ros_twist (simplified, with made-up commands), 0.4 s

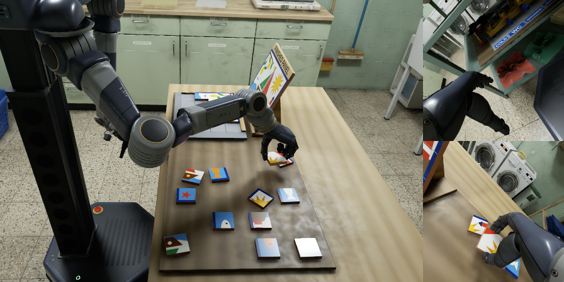R 632 -181 892, 0 0 -100, 98 20 0, 51, tips 15 14 124, 23 79 126, 6 79 125, -10 41 60, -21 40 54. L 104 289 506, 0 0 -100, -100 0 0, 96, tips 15 12 123, 21 -106 124, 4 -106 125, -13 -107 122, -28 -104 102. Base. Camera 363 -1002 1541, 7 81 -59, 100 -5 5

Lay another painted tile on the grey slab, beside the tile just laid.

right_twist: {linear: {x: -0.142, y: 0.211, z: 0.014}, angular: {x: 0.00, y: 0.00, z: 1.16}}
right_gripper: {position: 0.036}
right_thumb: {thumb_x: 0.000, thumb_y: 0.000, thumb_z: 0.000}
right_index: {index_x: 0.000, index_y: 0.000, index_z: 0.000}
right_middle: {middle_x: 0.000, middle_y: 0.000, middle_z: 0.000}
right_ring: {ring_x: 0.000, ring_y: 0.002, ring_z: -0.004}
right_little: {little_x: -0.001, little_y: 0.002, little_z: -0.003}
left_twist: {linear: {x: 0.000, y: 0.000, z: 0.000}, angular: {x: 0.00, y: 0.00, z: 0.00}}
left_gripper: {position: 0.096}
left_thumb: {thumb_x: 0.000, thumb_y: 0.000, thumb_z: 0.000}
left_index: {index_x: 0.000, index_y: 0.000, index_z: 0.000}
left_middle: {middle_x: 0.000, middle_y: 0.000, middle_z: 0.000}
left_ring: {ring_x: 0.000, ring_y: 0.000, ring_z: 0.000}
left_little: {little_x: 0.000, little_y: 0.000, little_z: 0.000}
cmd_vel: {linear: {x: 0.000, y: 0.000}, angular: {z: 0.000}}
